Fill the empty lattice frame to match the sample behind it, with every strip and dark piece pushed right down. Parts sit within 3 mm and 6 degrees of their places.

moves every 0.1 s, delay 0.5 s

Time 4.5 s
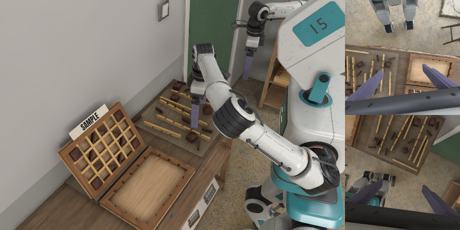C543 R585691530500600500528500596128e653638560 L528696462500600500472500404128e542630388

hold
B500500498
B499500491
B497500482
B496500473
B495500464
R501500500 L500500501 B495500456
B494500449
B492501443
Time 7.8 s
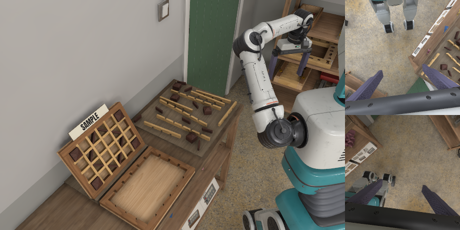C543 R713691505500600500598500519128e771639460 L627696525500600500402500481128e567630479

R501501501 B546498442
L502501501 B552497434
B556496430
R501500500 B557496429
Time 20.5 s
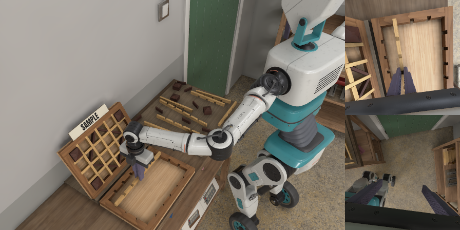C543 R660691613500600500577500564128e733638600 L470758434500600500585500448009e542685415

L501501499
L500503500
L500504500
L500504500
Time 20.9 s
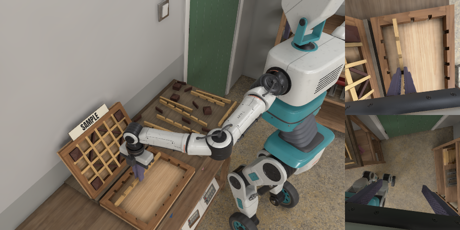C543 R660691613500600500577500564128e733638600 L470759433500600500585500447009e542685415

L500505500
L500506500
L500506500
L500505500
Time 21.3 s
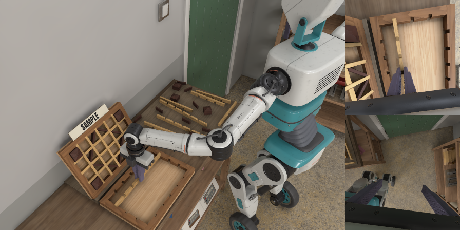C543 R660691613500600500577500564128e733638600 L470760433500600500585500447009e542685415

hold
hold
L500502500500500500511
L500501500
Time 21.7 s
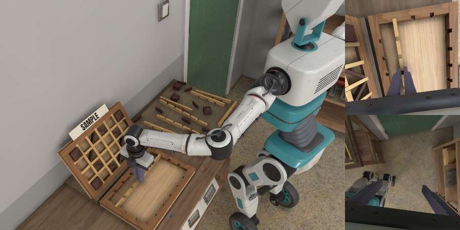C543 R660691613500600500577500564128e733638600 L470763433500600500585500447009e542685415

L500500500
hold
hold
hold
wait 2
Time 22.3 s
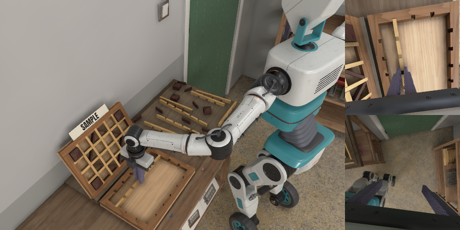C543 R660691613500600500577500564128e733638600 L470763433500600500585500447009e542685415

L500489500e503505499
L501479502500499500500
L505475512500495500500
L511476523500491500500
L516483534500487500500
L519491541500483499500
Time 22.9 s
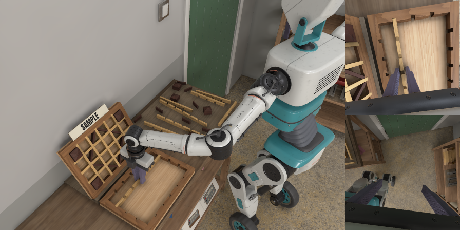C543 R660691613500600500577500564128e733638600 L470763433500600500585500447020e542685415

L520497544500482499500e495501504
L520499545500482499500e494501505
L520500545501482500500e492497506
L521500545501482500500e491495507
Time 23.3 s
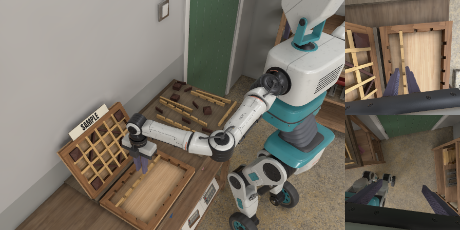C543 R660691613500600500577500564128e733638600 L473752441499600500590501456020e543686414

L521500545501482499500
L520500545501482499500
L520501545501481500500
L520500545501481500500
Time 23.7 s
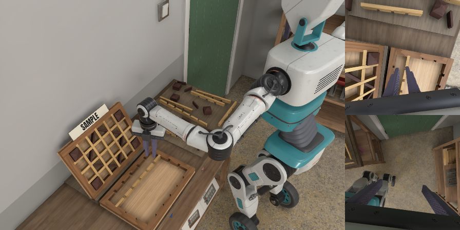C543 R660691613500600500577500564128e733638600 L481751460500600499598500481020e542686415

L520500545501482500500
L520500545501482500500
L521500544501482499500
L521500544500482499500
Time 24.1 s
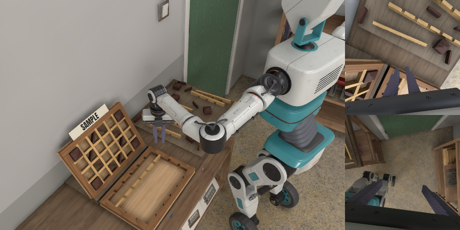C543 R660691613500600500577500564128e733638600 L490751480500600500600500509020e537682420

L520499545500482500500
L520499545501482500500
L520500545501482500500
L519501544501482500500
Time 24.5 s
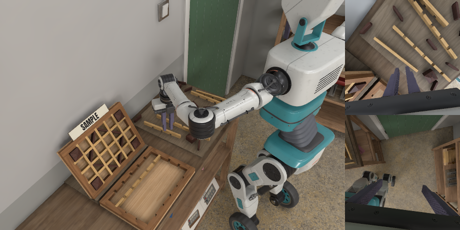C543 R660691613500600500577500564128e733638600 L498751499500600500593501536020e528675429

L518502540501483500500e491490540
L516504534501486500500e494492534
L510506523501490500500e497495524
L506508513501494500500
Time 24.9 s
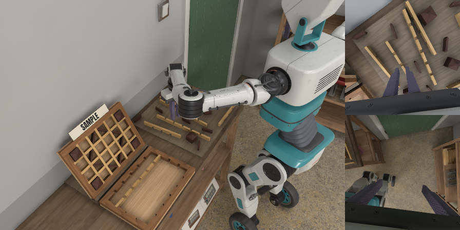C543 R660691613500600500577500564128e733638600 L507751519500600499580500559020e519668445

L502505506
hold
hold
hold
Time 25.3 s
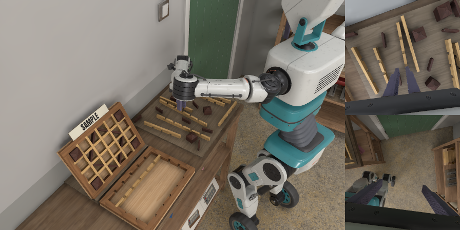C543 R660691613500600500577500564128e733638600 L514752536500600499565501576020e514663462

L500510499
L500518499
L500520500
L500516500
L500511500
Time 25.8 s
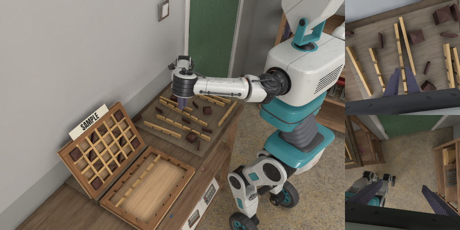C543 R660691613500600500577500564128e733638600 L515754538500600500562500579020e514663466

L500507500
L500503500500500500500
L500501500
L500500500500500500480
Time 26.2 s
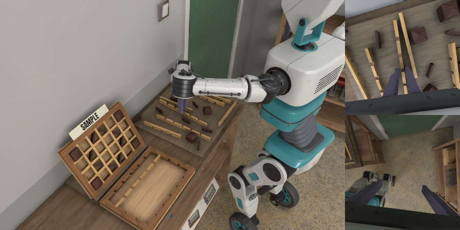C543 R660691613500600500577500564128e733638600 L515761538500600500562500578020e514665468

hold
hold
hold
hold
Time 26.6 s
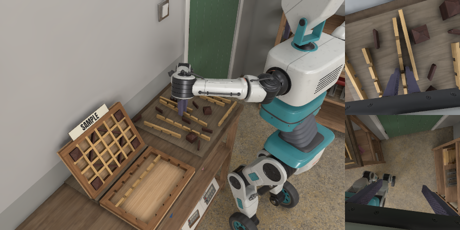C543 R660691613500600500577500564128e733638600 L515764538500600500562500579020e513666468

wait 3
L500490500
L499479498500501500500
L497472489500504500500
L495473476499508500500
L492480462500513500500
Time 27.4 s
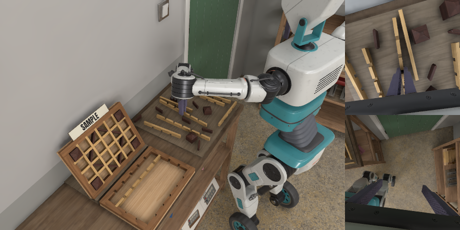C543 R660691613500600500577500564128e733638600 L515764538500600500562500579009e513667468

L490488453500517499500
L489495449499518499500
L488498448499518500500
L488500448499519500500
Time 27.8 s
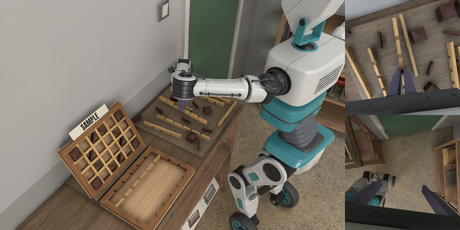C543 R660691613500600500577500564128e733638600 L515756536500600500564500577009e514665464

L488500448499519500500
L488501448499518500500
L488500448499518500500e532524466
L488500448499519500500e533523470
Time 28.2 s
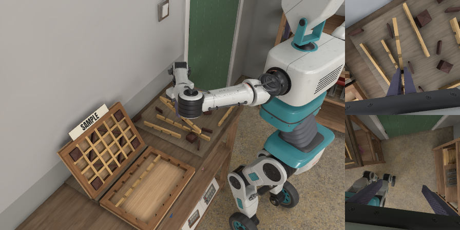C543 R660691613500600500577500564128e733638600 L511750517500600501580499560009e520669443

L489501448499519500500e532522476
L489501448499518500500
L488500448499518501500
L487500448499518501500
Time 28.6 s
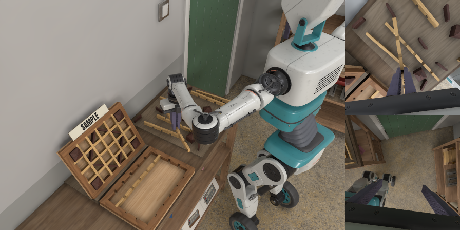C543 R660691613500600500577500564128e733638600 L506750494500600501594499535009e533678423

L488500448499519500500e523508489
L488500448499519500500e519507492
L488500448499519500500e517502492
L488501448499518500500e512498494
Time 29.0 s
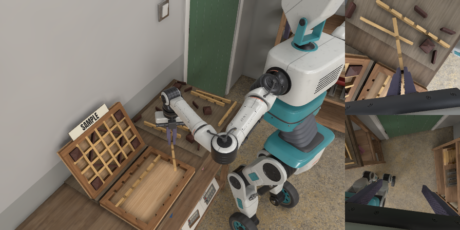C543 R660691613500600500577500564128e733638600 L501750471501600501600499508009e548688412

L488503450499518501500e511498495
L490507455499516501500e509498496
L492511463499513500500e504499498
L494513477499509500500
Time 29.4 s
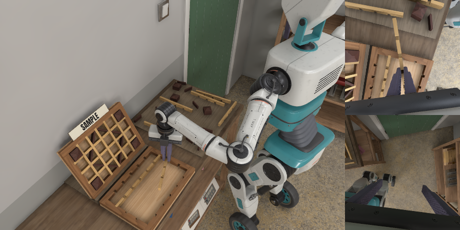C543 R660691613500600500577500564128e733638600 L497750448500600501598500480009e559691406

L496513489499505501500
L498508496
hold
L500500501
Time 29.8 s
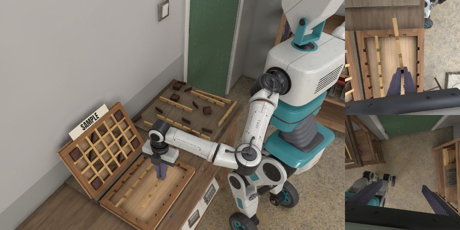C543 R660691613500600500577500564128e733638600 L492751426500600501589500455009e564691404

hold
hold
hold
L500501500
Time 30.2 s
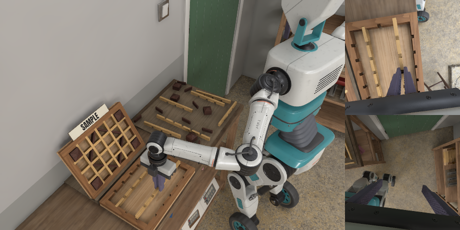C543 R660691613500600500577500564128e733638600 L491756420500600500585500447009e564691404

L500503500
L500505500
L500505500
L500505501
L499503501
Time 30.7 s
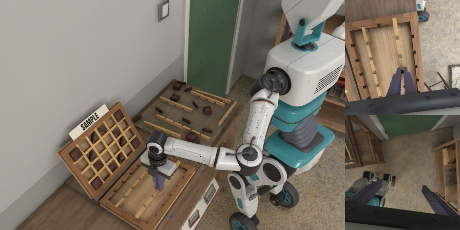C543 R660691613500600500577500564128e733638600 L491756420500600500585500447009e564691404

L500502500
L501501499
L502502499
hold
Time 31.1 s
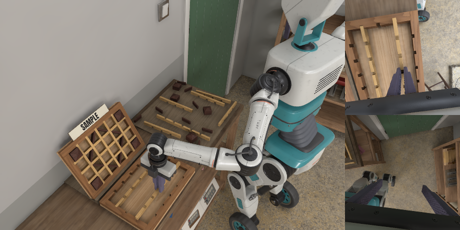C543 R660691613500600500577500564128e733638600 L491758420500600500585500447009e564691404

L501502499
L500503500
L500504500
L500505500
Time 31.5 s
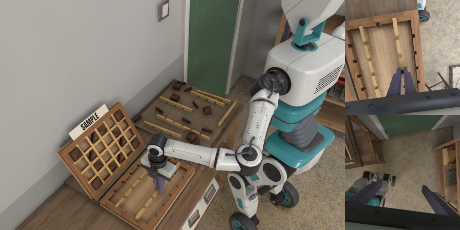C543 R660691613500600500577500564128e733638600 L491759420499600500585500447009e564691404

L500506500e500503501
L500506500e498505502
L500506500
L500504500
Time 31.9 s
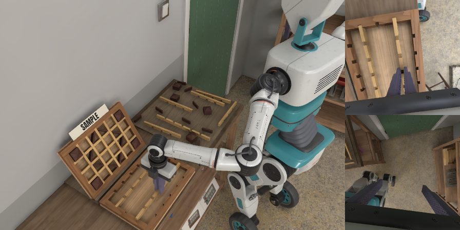C543 R660691613500600500577500564128e733638600 L491760420500600500585500447009e564691404

hold
hold
L500502500500500500511
L500501500
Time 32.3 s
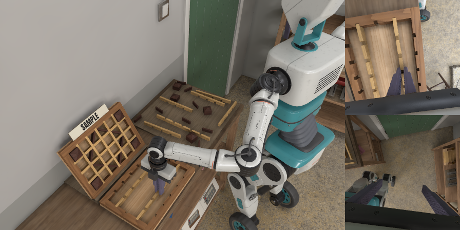C543 R660691613500600500577500564128e733638600 L491763420500600500585500447009e564692404

L500500500
hold
hold
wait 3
L500490500
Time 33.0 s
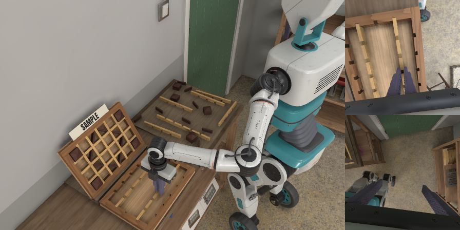C543 R660691613500600500577500564128e733638600 L491763420500600500585500447011e564693404

L501479502500499500500
L503475512500494500500
L506477523500489500500e498501501
L509484532500485499500
L510492537500482499500
L511497539500481500500e494502503
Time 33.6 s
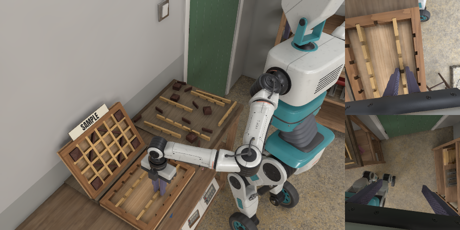C543 R660691613500600500577500564128e733638600 L491761420500600500585500447020e564692404

L511499539501481500500e493504504
L511499538501481500500e491503505
L511500538501480499500e488501506
L511500539501480499500e486499506
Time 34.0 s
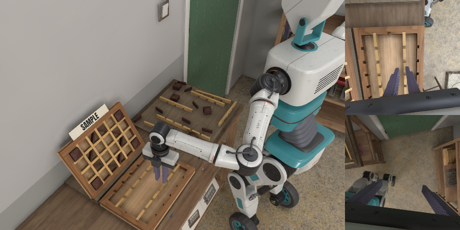C543 R660691613500600500577500564128e733638600 L493752429500600500592500461020e564691404

L511500539500481500500e484498507
L511500538500481500500e483496508
L511500538501481500500e481496511
L511500539501481500500
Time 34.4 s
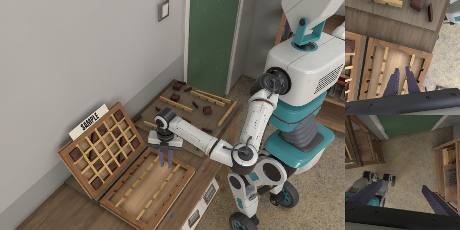C543 R660691613500600500577500564128e733638600 L498751446499600499599500488020e561692406

L510500539501481500500
L511500539501480500500
L511500539501480500500
L511500538501481500500
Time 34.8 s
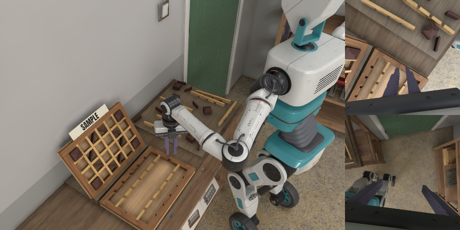C543 R660691613500600500577500564128e733638600 L502751463500600499598500518020e553691409

L511500538501481500500
L511500538500481500500
L511501538500481499500
L509502535501483500500
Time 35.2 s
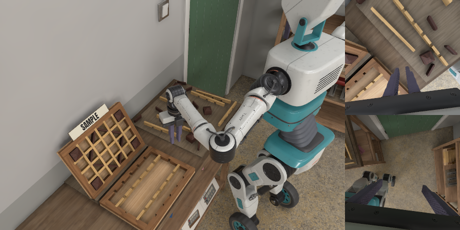C543 R660691613500600500577500564128e733638600 L507751480500600499589501545020e543686415

L508504530501485500500
L506506521501489500500
L504508512501494500500
L502506506501497500500
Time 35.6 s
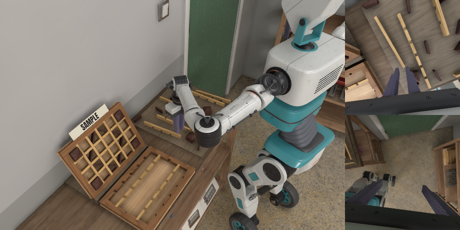C543 R660691613500600500577500564128e733638600 L511751497500600499573501569020e531678425

hold
hold
hold
L499509500
